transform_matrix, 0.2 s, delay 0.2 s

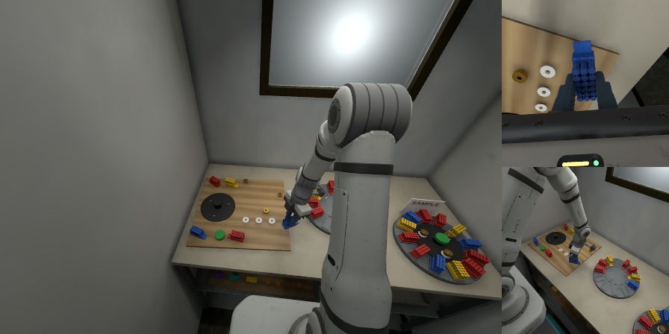R 461 45 112, -13 14 -98, -88 -46 5, 25. Base. Camera 6 159 807, 73 7 -67, 10 -99 0
matrix: 0.449 -0.885 -0.127 0.461 -0.874 -0.464 0.143 0.045 -0.185 0.047 -0.982 0.112; gripper: 0.025
base: 0.000 0.000 0.000

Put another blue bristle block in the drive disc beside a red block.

matrix: 0.736 -0.651 -0.187 0.497 -0.658 -0.752 0.028 -0.066 -0.159 0.102 -0.982 0.119; gripper: 0.017
